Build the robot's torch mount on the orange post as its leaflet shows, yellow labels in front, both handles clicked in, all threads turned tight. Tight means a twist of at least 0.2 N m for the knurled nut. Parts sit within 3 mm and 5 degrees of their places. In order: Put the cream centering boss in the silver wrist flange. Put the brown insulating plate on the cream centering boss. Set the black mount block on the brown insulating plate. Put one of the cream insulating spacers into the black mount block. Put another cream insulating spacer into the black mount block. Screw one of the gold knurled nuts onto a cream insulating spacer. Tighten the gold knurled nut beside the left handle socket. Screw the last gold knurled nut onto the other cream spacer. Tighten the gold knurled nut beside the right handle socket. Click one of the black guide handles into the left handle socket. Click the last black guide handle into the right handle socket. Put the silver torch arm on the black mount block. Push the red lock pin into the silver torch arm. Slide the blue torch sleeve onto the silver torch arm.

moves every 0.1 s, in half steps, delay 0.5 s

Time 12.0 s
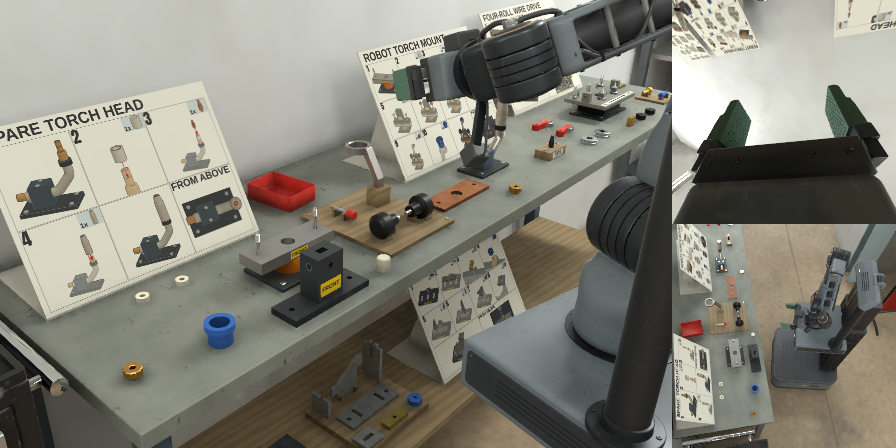C527 R533565479467533589408508462094e627535466

hold
B503500506
B511500521
B521501540
B527501554
R498500499 B529502557
B526501550
B519501535
R501500501 B509500514
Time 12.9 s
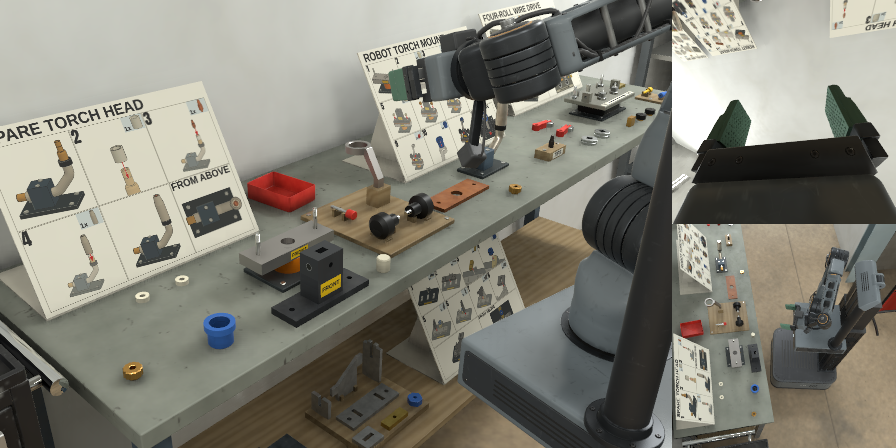C527 R530565478464533587409508459094e625535468

hold
hold
hold
R499500501
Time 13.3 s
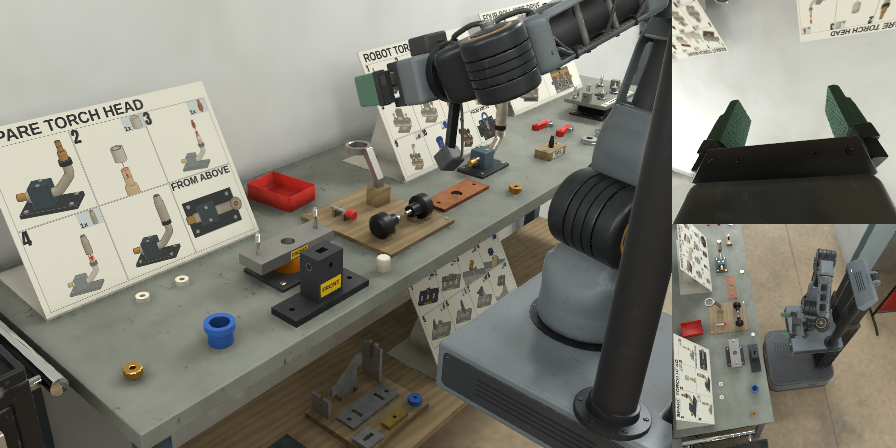C527 R518565474451533581417508446094e614535479

hold
hold
R499510507497500494460
R496520516496500487460
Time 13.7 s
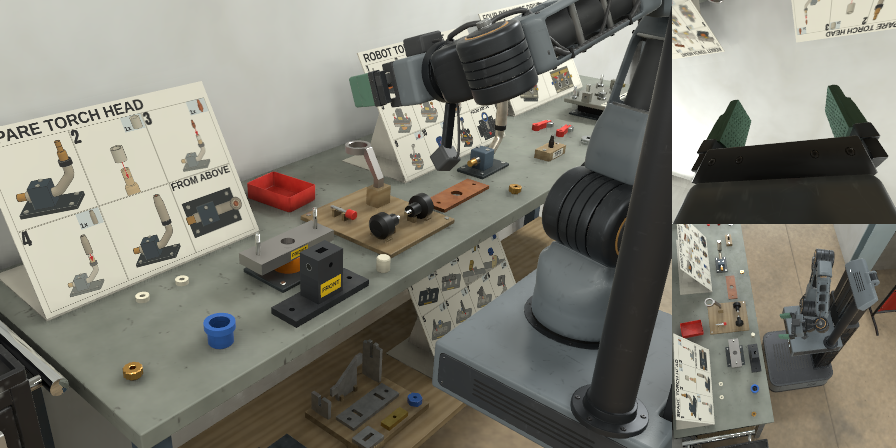C527 R517565474450533580417508444094e612535481

R493532524493502479460
R490542530490502473500
R491550534489502469500
R495554535488500467460
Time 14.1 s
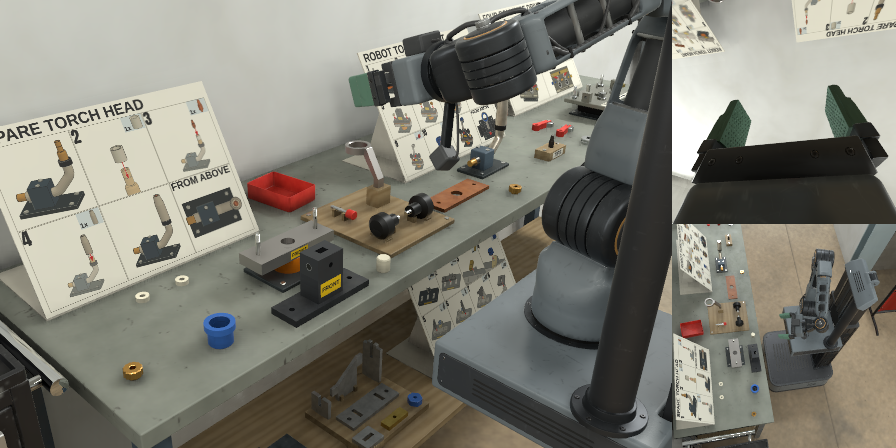C527 R517565474450533580417509444094e612535480

R500560534483500469460
R502564534479502470500
R505566534478502471500
R508568534478502474500
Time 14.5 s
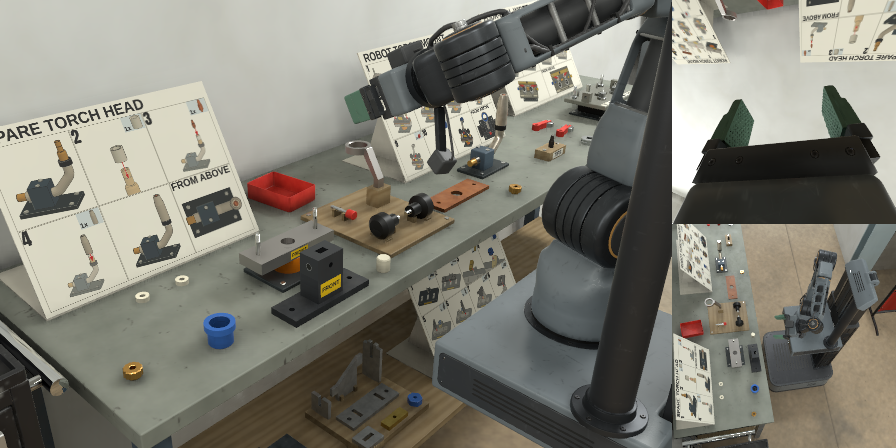C527 R516573479457545578419519445082e612534477

R511572537475502477500
R511576537472504480500
R512580538468506484500
R514582540466506488500
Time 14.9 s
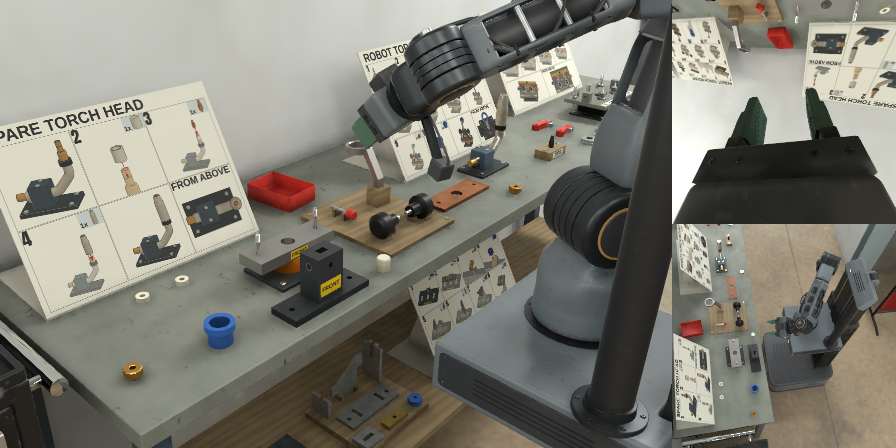C527 R515588488472566570425531441041e609533470

R517584543468506495500
R517588545469508500500
R518588550470512504500
R518588550472514508500
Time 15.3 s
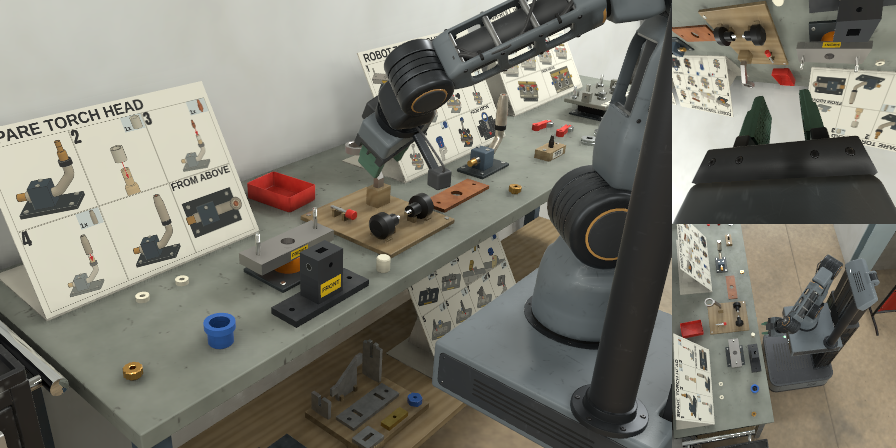C527 R517602495484580558428531438037e605532467

R514580543477514511500
R507570533484514513500
R501554521490510510500
R498538513
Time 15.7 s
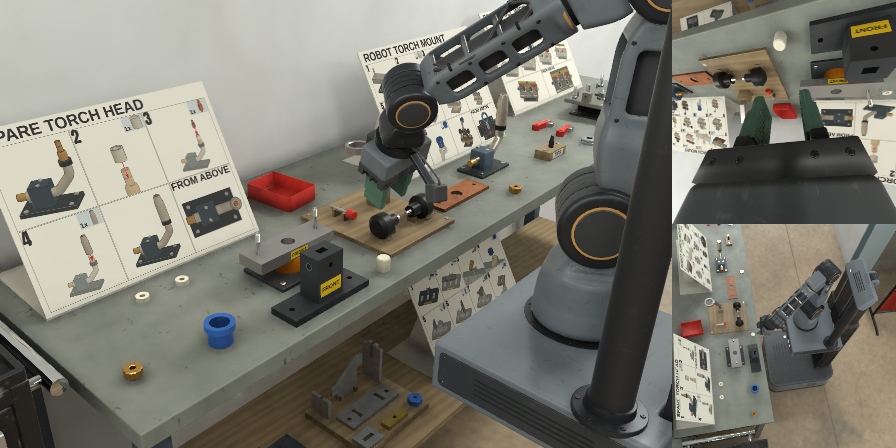C527 R520621504490592537425518436037e597531465

R497518506499502501500
hold
hold
hold
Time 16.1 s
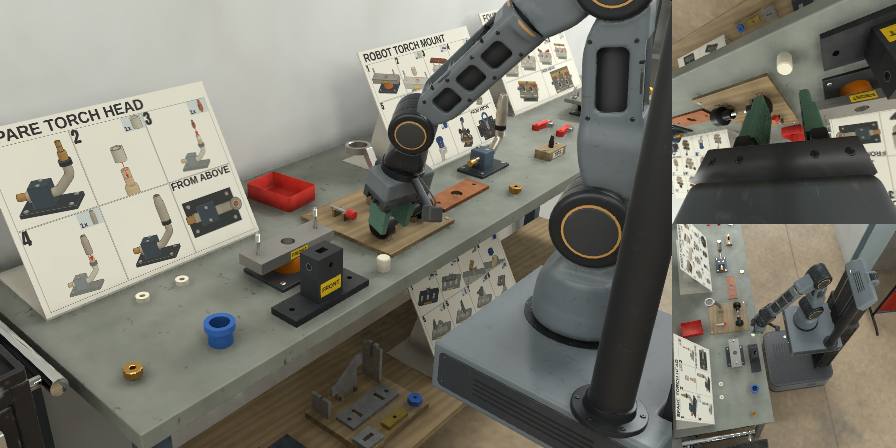C527 R522638513485596523418501443037e583531471

hold
hold
hold
R497518500
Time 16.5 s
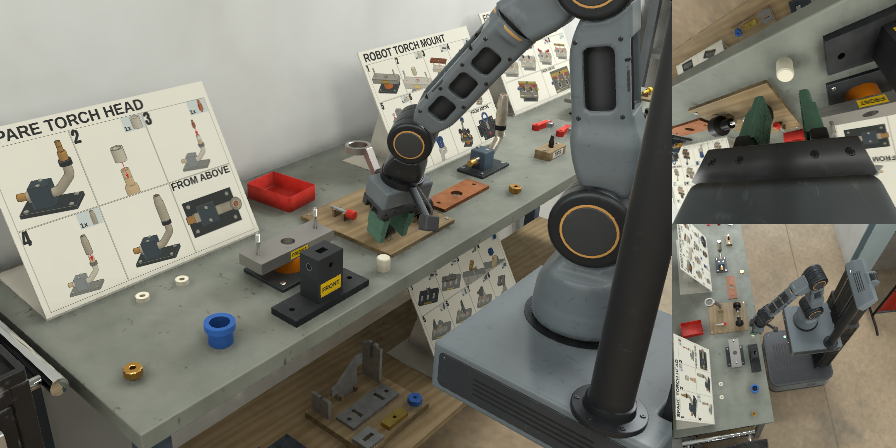C527 R522640514485596523418500443037e580532472

R492536500
R490552504
R489554508
R493546510
R496532507
R499516504
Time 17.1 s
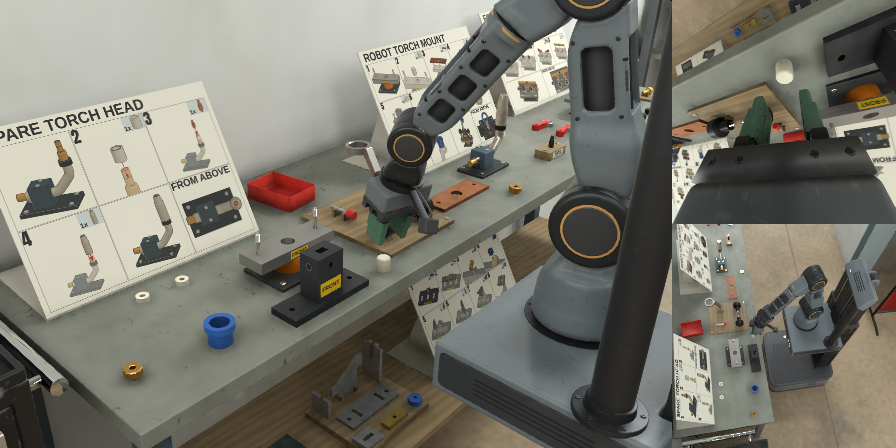C527 R522643513485596523418500443037e579532473

hold
R500500500
R501500499500500500463
hold
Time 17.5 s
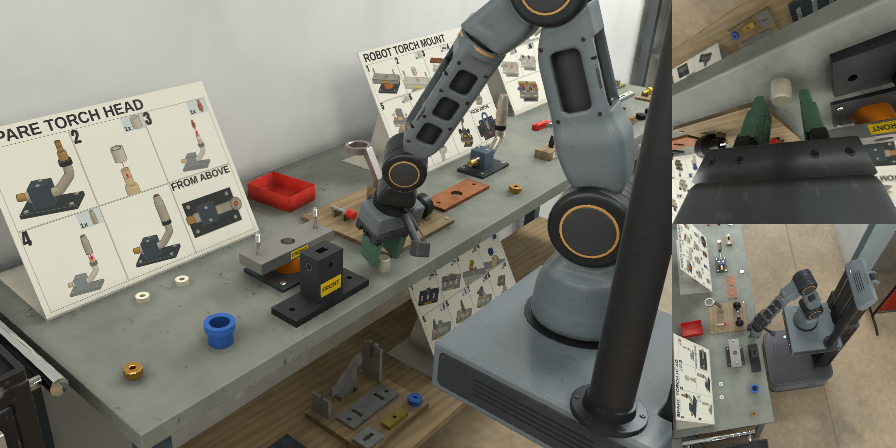C527 R520654515485596523417500443037e568535480

hold
hold
hold
hold
hold
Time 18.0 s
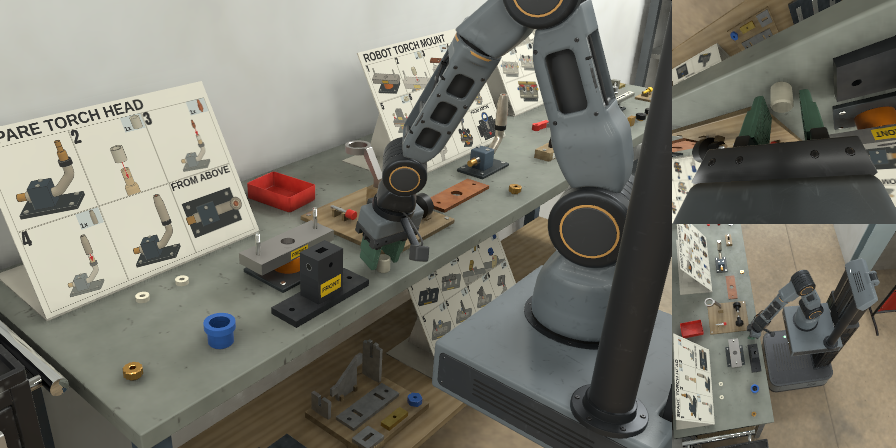C527 R520654515485596523418500443037e567536481

hold
hold
hold
R499480501
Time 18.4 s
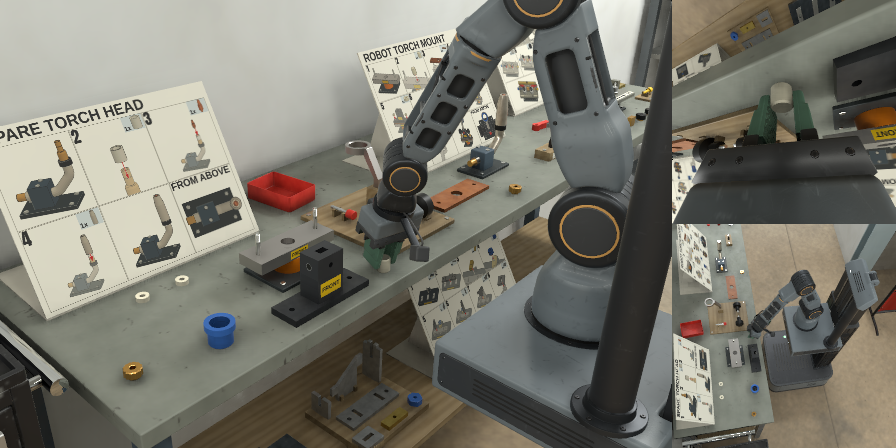C527 R520654515485596523418500443023e567536481

R496458501
R483438500500496500500
R465426501501490499500
R448420504501486499500
R438424502500486500500
R421442502499486501500
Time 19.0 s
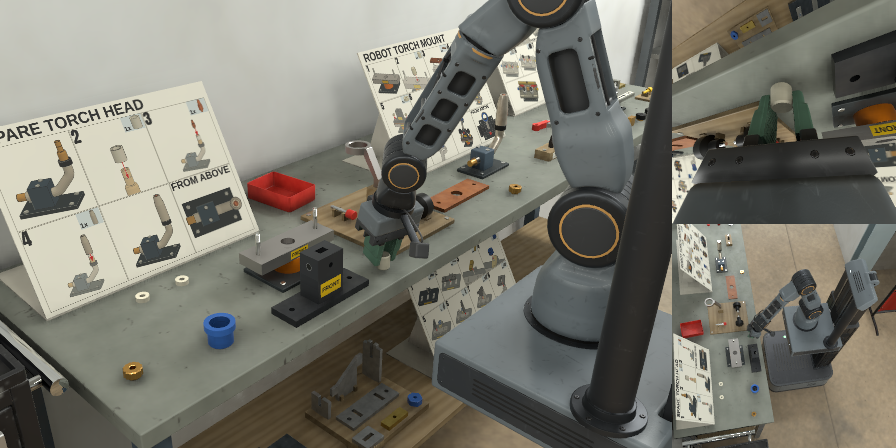C527 R519652516485596523418500443023e568535480

R405464503500484500500
R397486503500484500500
R398498502500486500500
R411512501500486500500
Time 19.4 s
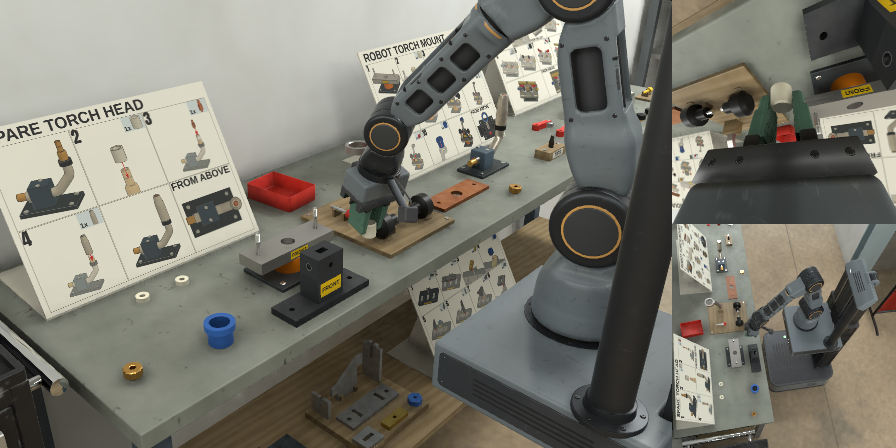C527 R511636516483596522422501437023e575533475

R428522501500488503500
R458530502500492503500
R484528501
R497518500
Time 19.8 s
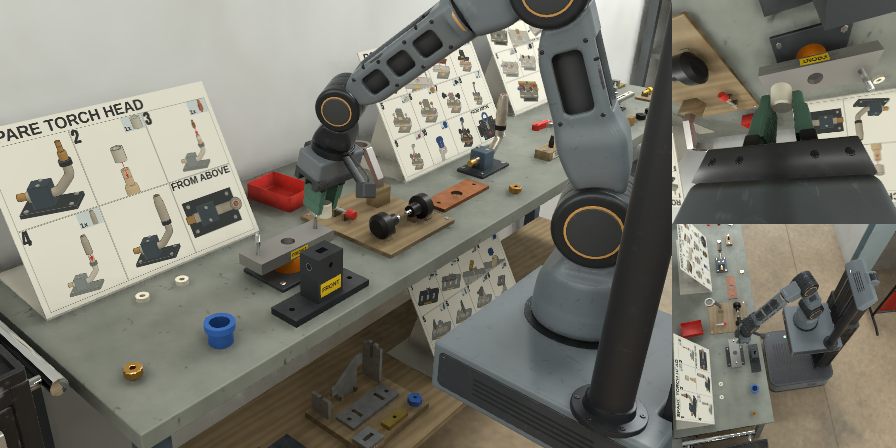C527 R491629516481596520429501429023e568535477

R500508500
hold
hold
hold
